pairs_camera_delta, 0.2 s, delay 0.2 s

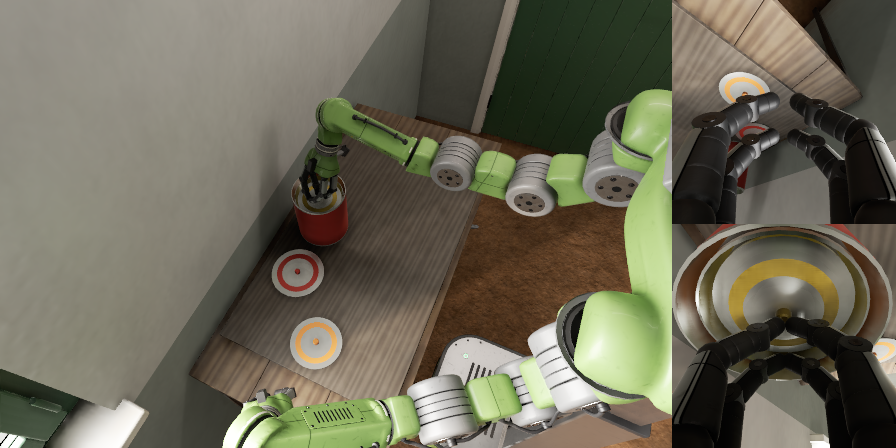R -58 -80 1222, -22 72 66, 71 58 -40, 0, tips 19 -6 146, 18 9 146, -18 5 145, -18 -5 145. L -122 360 876, -4 20 98, -96 26 -9, 8, tips 18 12 146, 18 -12 147, -18 -11 146, -18 11 146. Base. Camera 1167, -6 -54 -84

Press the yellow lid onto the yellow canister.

R: position x=+2 y=+5 z=+7 rotation rx=-0.5 ry=+0.8 rz=-0.5 thumb thumb_x=+0 thumb_y=+24 thumb_z=-14 index index_x=+0 index_y=-35 index_z=-23 middle middle_x=+0 middle_y=-31 middle_z=-21 ring ring_x=+0 ring_y=+31 ring_z=-21 | L: position x=-2 y=-1 z=+2 rotation rx=-0.1 ry=+0.1 rz=+0.0 grip=+1 thumb thumb_x=+0 thumb_y=+0 thumb_z=+0 index index_x=+0 index_y=-1 index_z=+0 middle middle_x=+0 middle_y=+0 middle_z=+0 ring ring_x=+0 ring_y=+0 ring_z=+0 | base forward=+0 left=+0 turn_left=+0.0
